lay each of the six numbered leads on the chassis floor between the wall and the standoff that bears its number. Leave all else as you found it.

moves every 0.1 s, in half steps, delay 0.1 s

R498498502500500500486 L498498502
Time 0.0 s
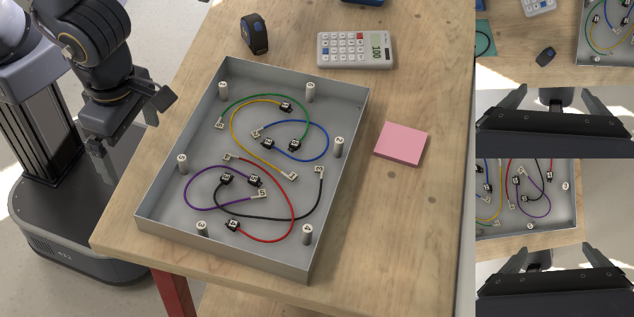C552 R448666384500600500459500409110e392563418 L480655474500600500459500409110e444560534

R506504498500498500500 L501498510
R520512495500496500465 L505498524
R533520490500492500500 L512500543
R541524486500490500460 L515500559
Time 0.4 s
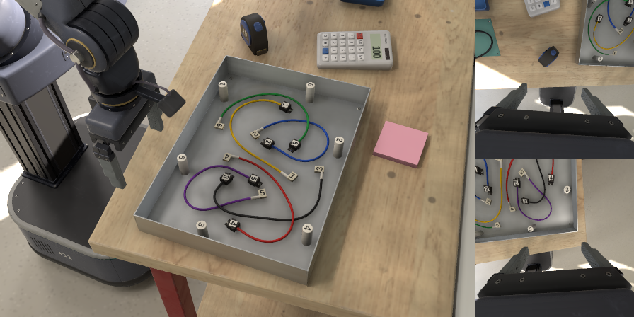C552 R453668383500600500462500408091e397566416 L481655479500600500459500409110e444559537

R545528486500490500463 L515498559
R545530486498488498460 L510498547
R545528484498488498471 L505500528
R545528482500490500472
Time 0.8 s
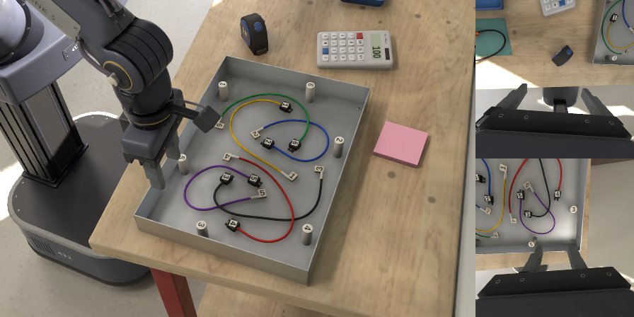C552 R463675379500600500470500405034e406573413 L484655489500600500458500409110e443558543

R539526486500490500500 L500498502
R533522490500490498500
R520512493
hold
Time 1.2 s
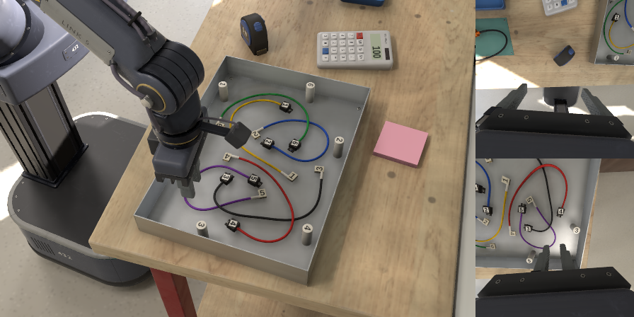C552 R470680376500600501476501403020e412579410 L484655489500600500458500409110e443558543

R500498502
hold
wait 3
R498496502 L498498504
hold
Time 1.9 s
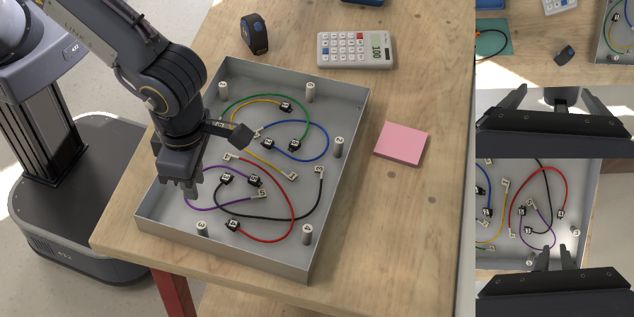C552 R470680376500600500476500403020e413580410 L484655489500600500459500409110e443558543

hold
hold
R498514502500498500500
R498530502
R500546500
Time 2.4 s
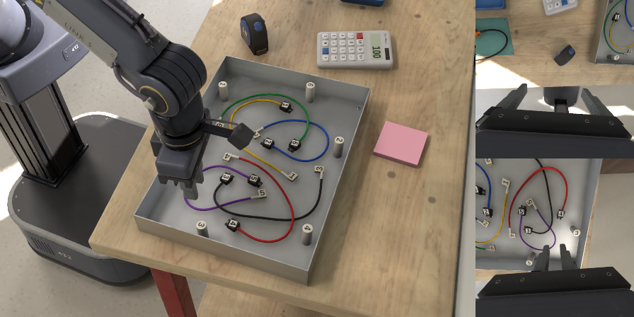C552 R470682376500600500476500403020e413581409 L484655489500600500459500409110e442558544

R500556500500498500500
R498550502
R498532502
R498516502
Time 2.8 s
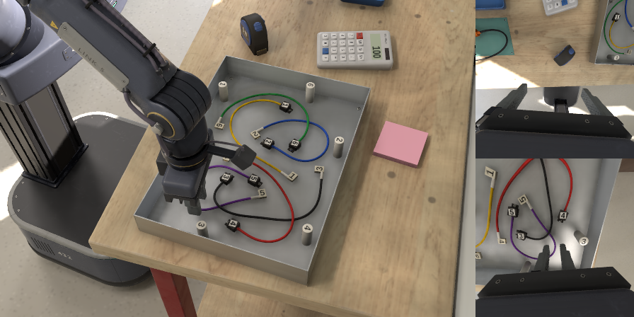C552 R470693376500600501477501403020e417586407 L484655489500600500459500409110e442558544

hold
hold
R500498500498500500480
hold
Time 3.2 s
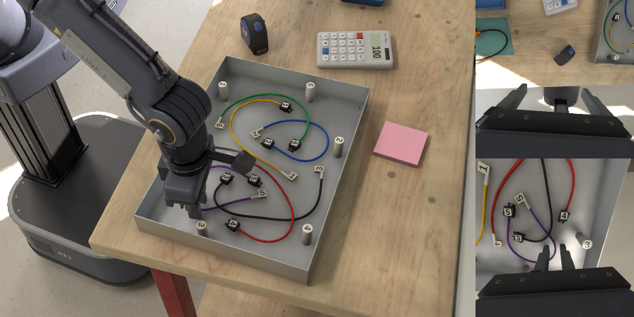C552 R470694376500600500477500403020e417587407 L484655489500600500459500409110e442558544

hold
hold
hold
hold
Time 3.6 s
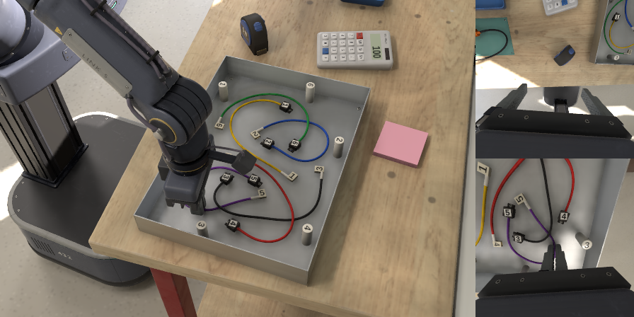C552 R470694376500600500477500403003e417587407 L484655489500600500459500409110e442558544

hold
hold
R498482502
R498462504500504500500
R493446510500516500500
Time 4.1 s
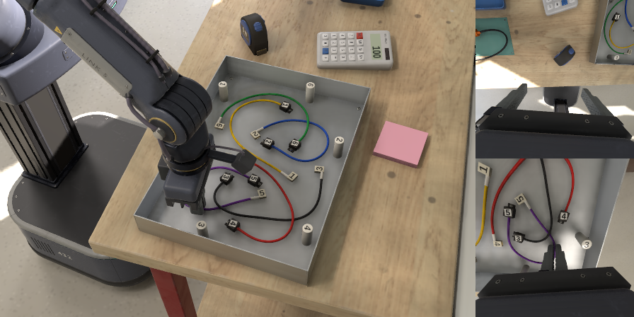C552 R470693376500600500477500403003e417586408 L484655489500600500459500409110e442558544

R489436515500528500500
R485434519500534500500
R485438521500534500500
R485446521502534500500
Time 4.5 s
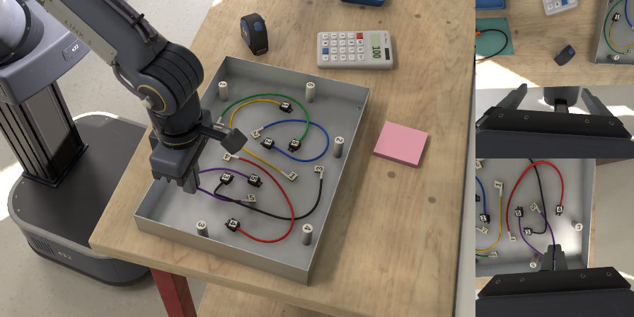C552 R468679379500600500457500410003e411576414 L484655489500600500459500409110e442558543

R485452521502536500500
R485464521500536500500
R485474521500536500500
R483482523500536500500
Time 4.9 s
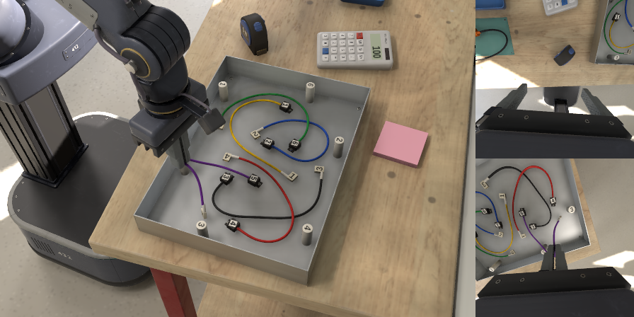C552 R465670384501600500434500425003e407570419 L484655489500600500459500409110e443558543

R483492525500536500500
R483502523500534502500
R483512521500534502500
R487530513500526500500
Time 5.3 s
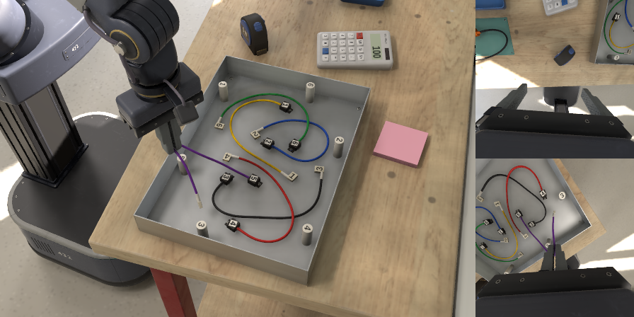C552 R462669389500600500416500445003e405567423 L484655489500600500459500409110e443558543

R490548503500516500500
R494562498500508500500
R500562494
R502560496
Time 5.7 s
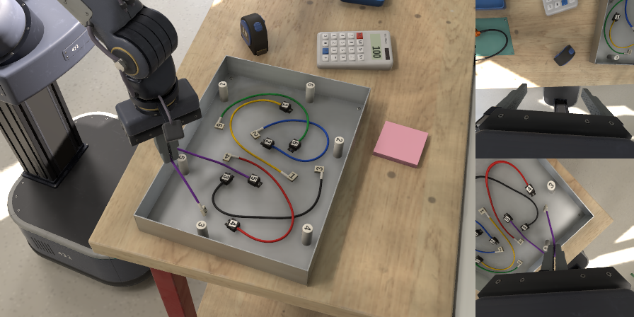C552 R460680389500600500411500455003e411572421 L484655489500600500459500409110e443558543

R502554498
R502546498
R502538498
R500520498
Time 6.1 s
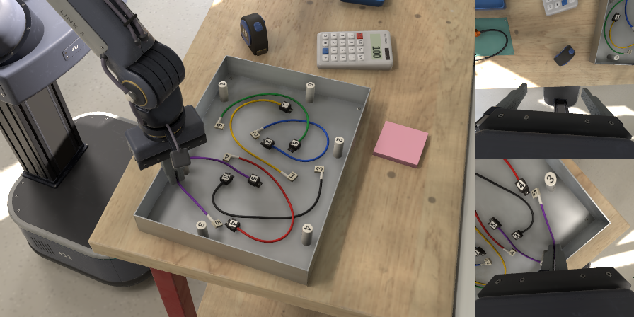C552 R461692388500600500411500455003e416577418 L484655489500600500459500409110e442558544

hold
hold
hold
R500498502
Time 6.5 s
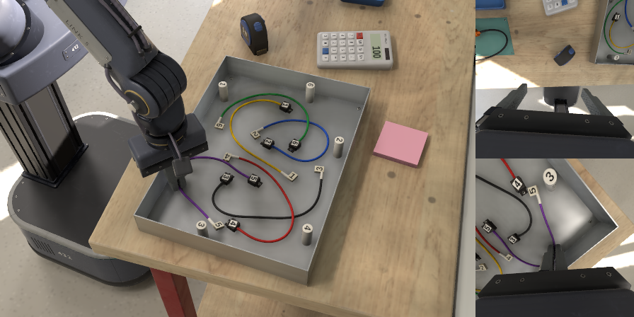C552 R461694388500600500411500455003e417578418 L484655489500600500459500409110e442558544

hold
hold
hold
hold
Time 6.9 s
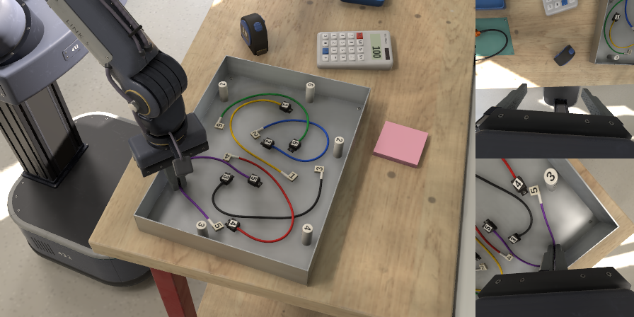C552 R461694388500600500411500454003e417578418 L484655489500600500459500409110e442558543

hold
hold
hold
hold
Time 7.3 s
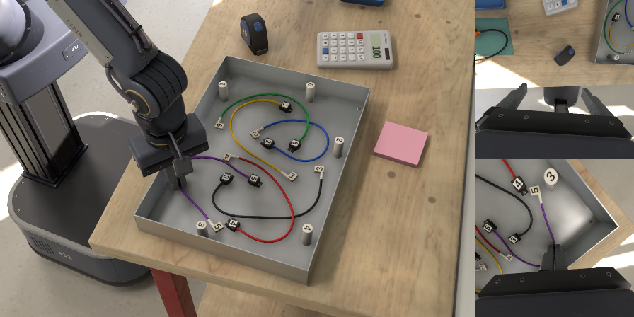C552 R461694388500600500411500454003e417578418 L484655489500600500459500409110e442558543

R498498502500500500510
R498498502500500500508
hold
hold
hold
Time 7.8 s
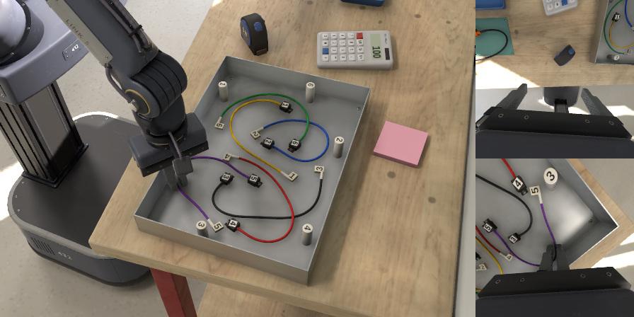C552 R461694388500600500411500454011e417578418 L484655489500600500459500409110e442558543

hold
R500496496
R507490486
R509482480
R507466486
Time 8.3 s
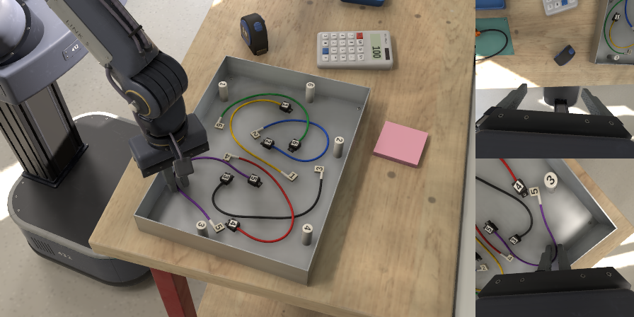C552 R463692386500600500411500454011e416578417 L484655489500600500459500409110e442558543

R504448492
R504436500
R510440507
R527456517500498498500
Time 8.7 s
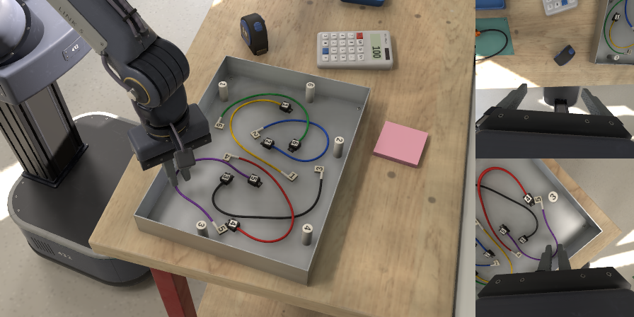C552 R464683385500600500411500455011e413574419 L484655489500600500459500409110e442558544

R547478526
R568494540498496498500
R582500546498496496500
R591502551500496496500
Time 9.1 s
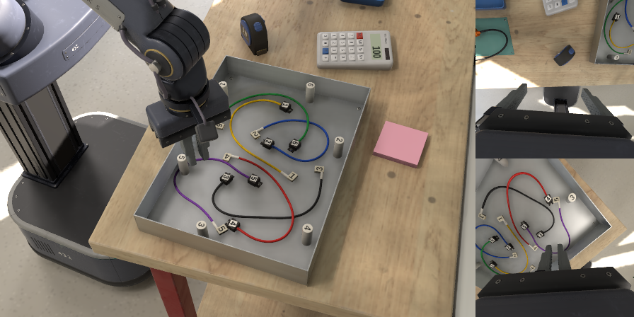C552 R476677391501600499412501452011e419576424 L484655489500600500459500409110e443558543

R593504551500496496500
R593504551498494496500
R591504551498494496500
R591504551498496496500
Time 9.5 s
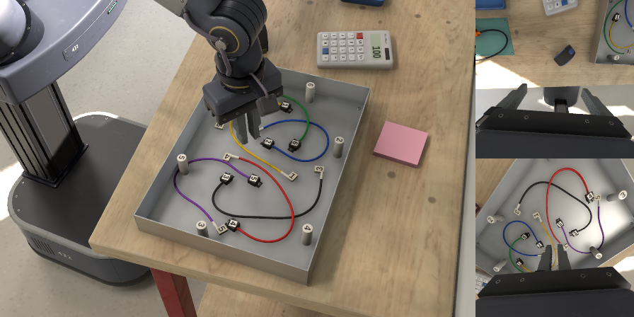C552 R497678402504600499414503449011e430586429 L484655489500600500458500409110e442558544

R592504549498496496500
R590502549498494496500
R578502544500496496500
R556502531500498496500
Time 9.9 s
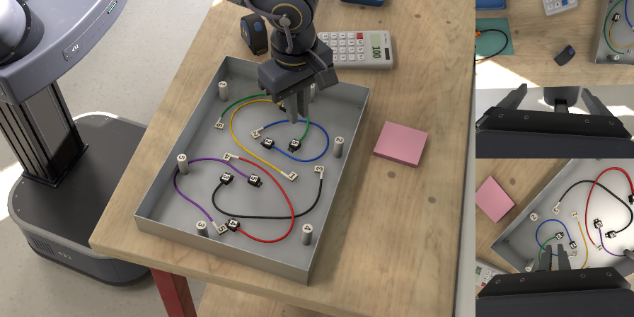C552 R517679413506600498416504446011e441602434 L484655489500600500459500409110e442558544

R537500520500498496500
R518498509
hold
hold
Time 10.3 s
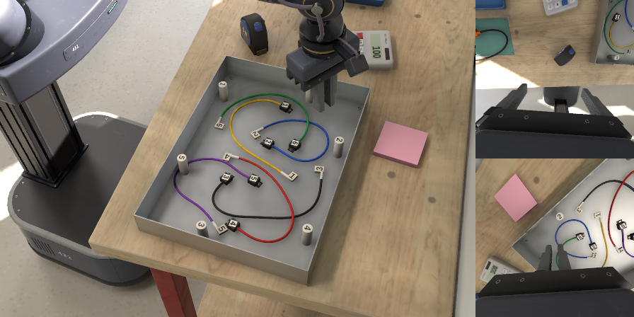C552 R524680417507600498416505445011e444609436 L484655489500600500459500409110e442558544

hold
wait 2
R496500500
hold
R496498500
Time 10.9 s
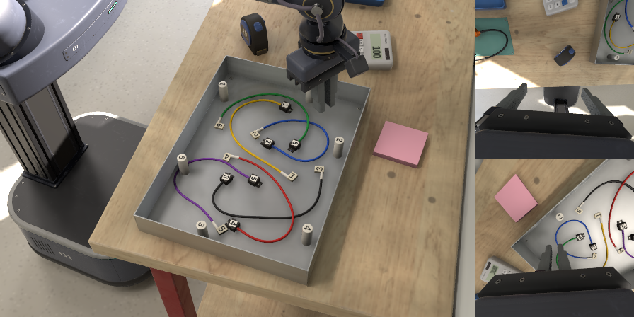C552 R524680416508600499416506445011e444608435 L484655489500600500459500409110e442558544

R496498500
hold
hold
R498510498500502500500
R498528496500506502500
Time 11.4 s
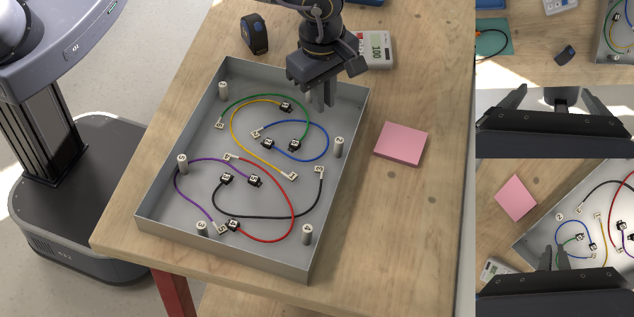C552 R524680416508600499416506445011e444608435 L484655489500600500459500409110e442558544

R500548496500510504500
R502560496502510502500
R498550500502502502500
R496532502500490502500
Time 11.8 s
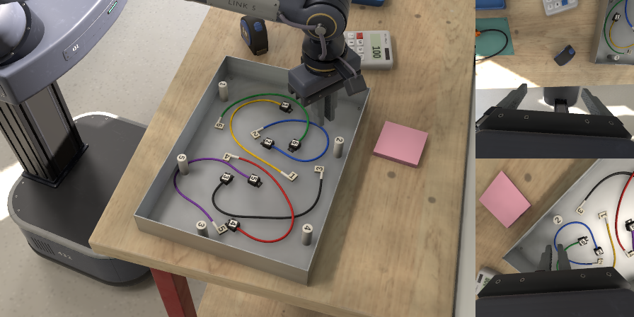C552 R525691415505600499413504451011e447619434 L484655489500600500459500409110e442558544

R496514508500478502500
R491506514500468504500
R489498513500464504500
R487496513500462504500
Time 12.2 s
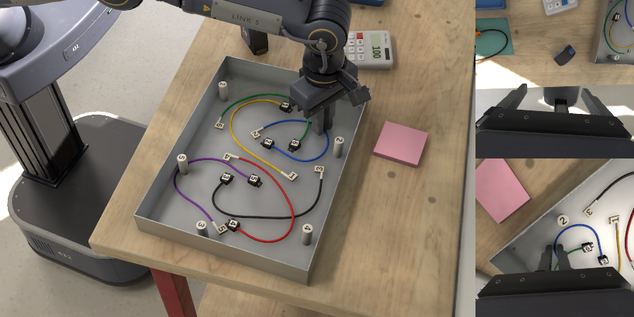C552 R524695417503600500424502435011e447620435 L484655489500600500459500409110e442558544

R485498511500462502500
R483500511500462502500
R483500511500464502500
R484500509500468502500
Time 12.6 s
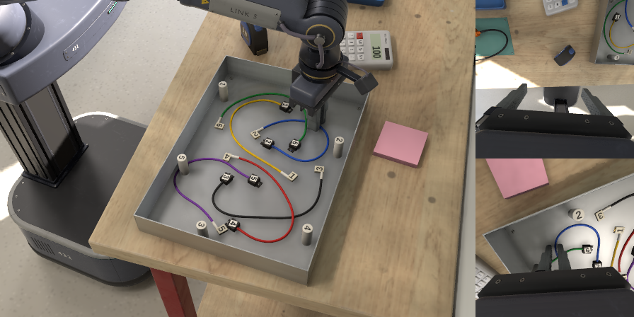C552 R521694420501600500445500416011e446615436 L484655489500600500459500409110e442558544

R488498507500478500500
R494496504500492500500
hold
R498500500500500500489
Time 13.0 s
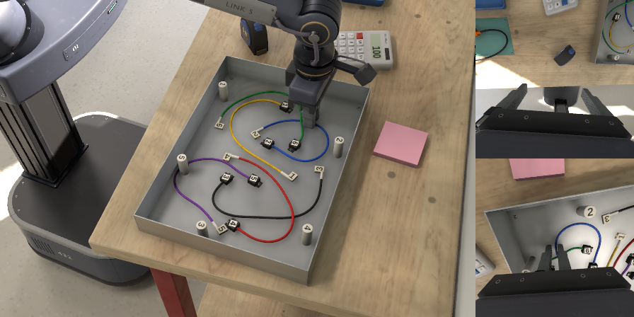C552 R520694421500600500457500410011e446613436 L484655489500600500459500409110e442558544

hold
hold
hold
hold
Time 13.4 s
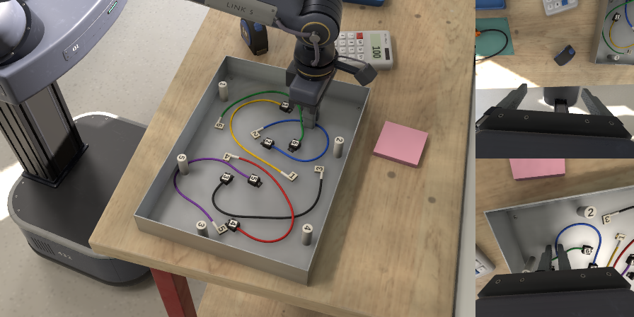C552 R520695421500600500457500410003e446613436 L484655489500600500459500409110e442558544

hold
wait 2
R498482500
R500464498500504500500
R504444492498512494500
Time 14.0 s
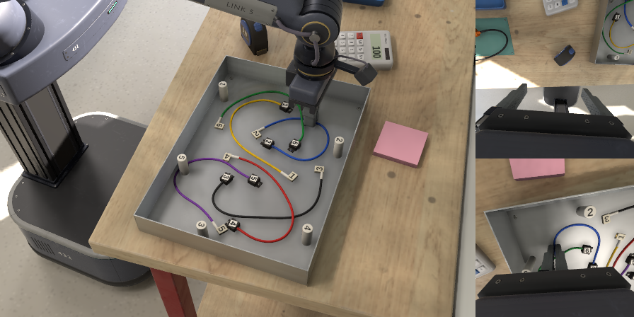C552 R520693421500600500457500410003e445613436 L484655489500600500459500409110e442558544

R511432485499522490500
R515426479499530488500
R517432477499532488500
R517442477499530486500
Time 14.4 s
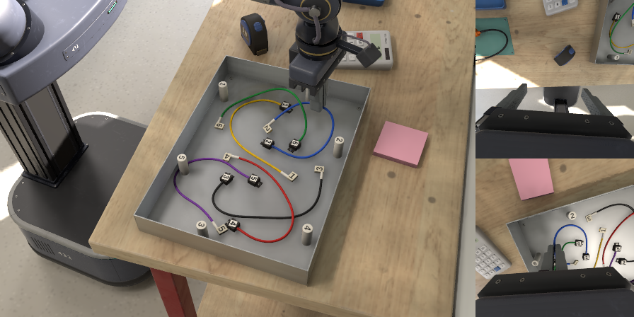C552 R523678417507600498441503419003e443605435 L484655489500600500459500409110e442558544

R519456477501530486500
R519472477501530486500
R519484473501532484500
R521498475501530484500
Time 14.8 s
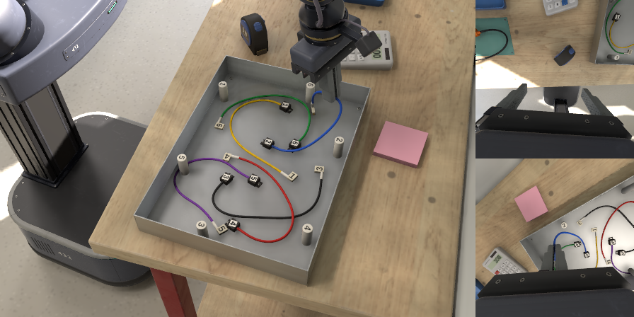C552 R528670412517598495425510435003e442603434 L484655489500600500459500409110e442558544

R521512477503528486500
R515530487503522490500
R506544496502512496500
R500554504502504500500
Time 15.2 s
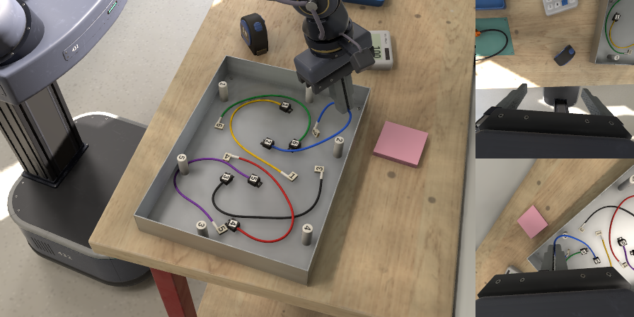C552 R532673408524597493415517450003e442606433 L484655489500600500459500409110e442558544

R498560508502502502500
R494556508
R494552506500500502500
R492544504500500504500
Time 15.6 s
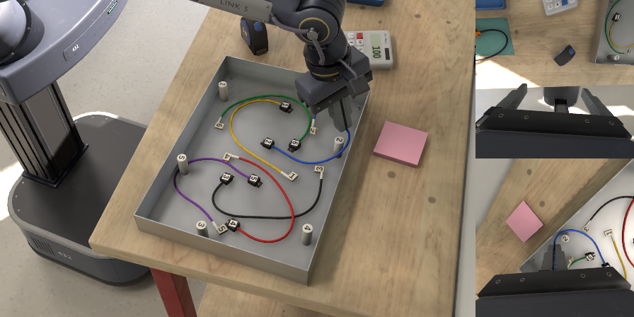C552 R532686409523597494414517452003e444611433 L484655489500600500459500409110e442558544

R494536504
R496518502
hold
hold
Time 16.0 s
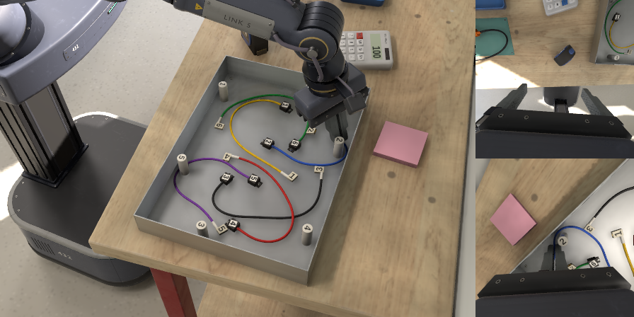C552 R531694409521598494414516452003e446615433 L484655489500600500459500409110e442558544

hold
hold
hold
hold
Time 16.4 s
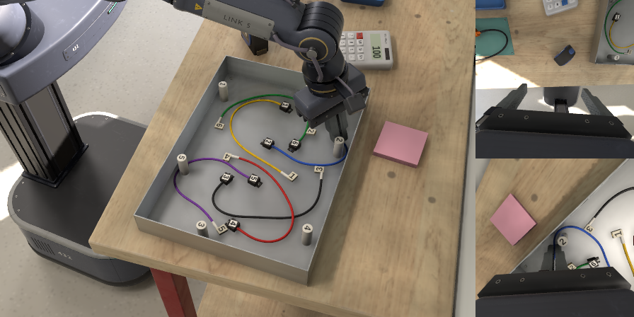C552 R531694409521598494414516452003e445615433 L484655489500600500459500409110e442558544

hold
hold
hold
hold
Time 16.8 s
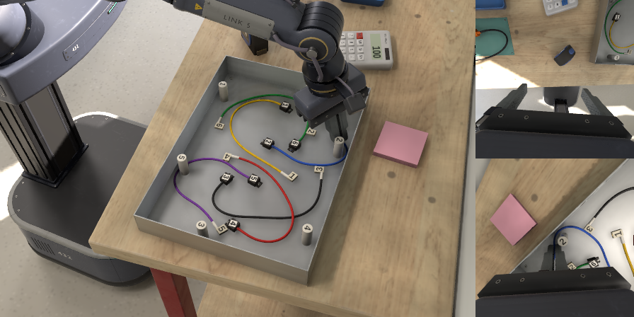C552 R531694409521598494414516452003e445615433 L484655489500600500459500409110e442558544

hold
hold
hold
hold
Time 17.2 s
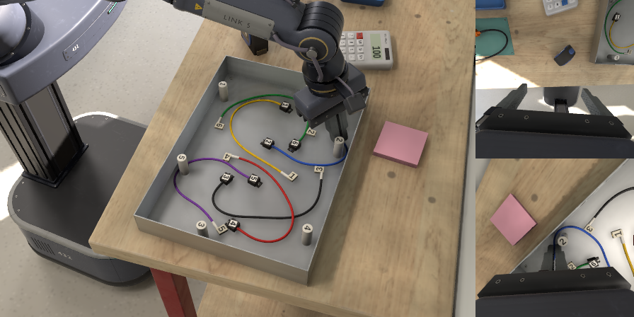C552 R531694409521598494414516452003e445615433 L484655489500600500459500409110e442558544

R496498500500500500510
R496498500500500500508
hold
hold
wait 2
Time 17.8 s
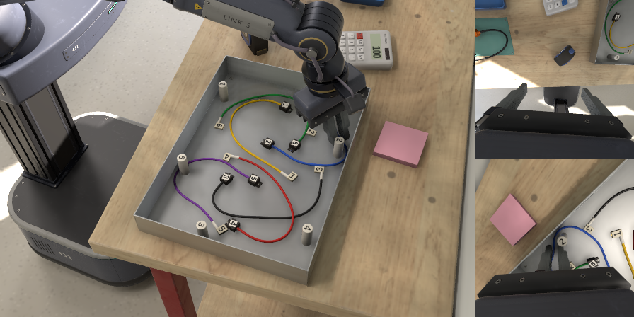C552 R531694409521598494414516452011e445615433 L484655489500600500459500409110e442558544

R496498504
R491492514
R487484521
R483468519502500504500
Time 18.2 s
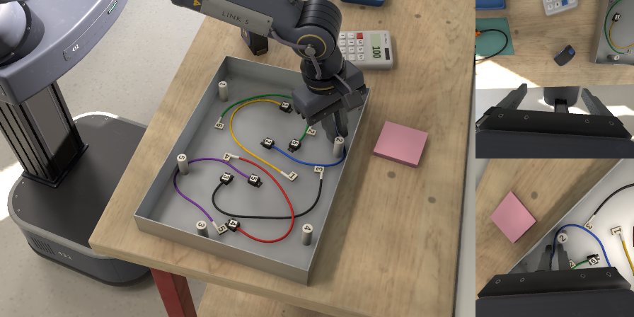C552 R530692412521598494414516452011e445611434 L484655489500600500459500409110e442558544

R483454511504498508500
R482442509503496510500
R477440513501492512500
R473454523499484512500
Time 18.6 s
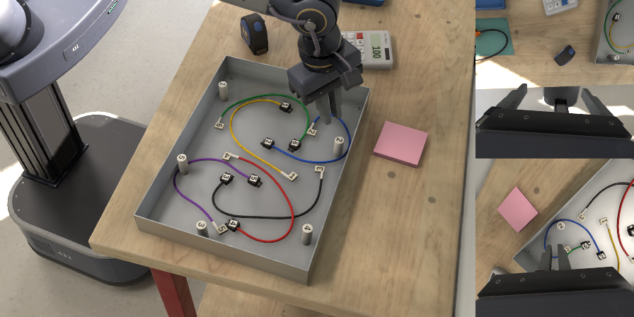C552 R526681414514599496414510449011e443606435 L484655489500600500459500409110e442558544

R470476531499474510500
R468492536500466508500e491470518
R468500536500466508500
R470502537498466506500
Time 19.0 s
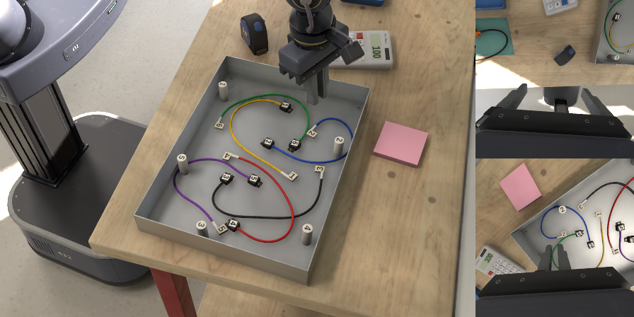C552 R520678422508600498428505431011e441599439 L484655489500600500459500409110e442558544

R468504536498464506500
R468502538500464506500
R468502536500466506500
R470502537500466506500
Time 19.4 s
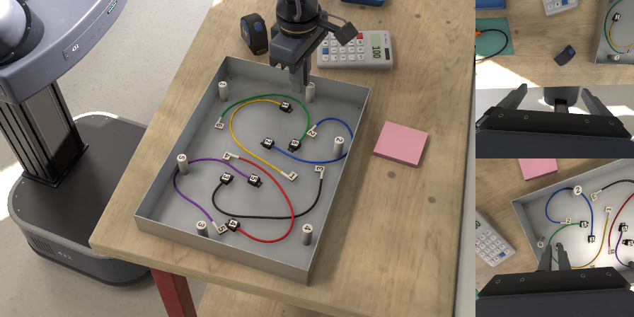C552 R513679430504600499449501414011e438593441 L484655489500600500459500409110e442558544

R470502539502464506500
R472502535502468506500
R476502529502474504500
R485500515500484502500
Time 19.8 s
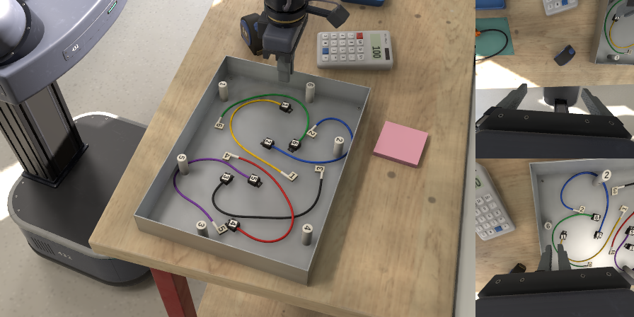C552 R508680437500600500470500404011e436589443 L484655489500600500459500409110e442558544

hold
hold
R498500500
hold
hold
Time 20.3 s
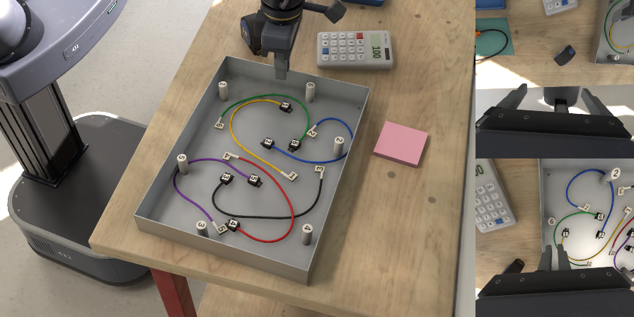C552 R507680438500600500473500404011e436589443 L484655489500600500459500409110e442558544

R498514500500502500500
R498530500
R498546500500502500500
R496554500
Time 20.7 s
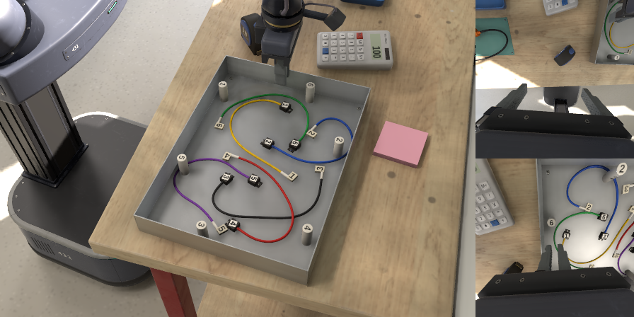C552 R508686438500600500472500404011e438592443 L484655489500600500459500409110e442558544

R496550500
R496532502500496498500
R488514505500482498500
R482504507500472500500
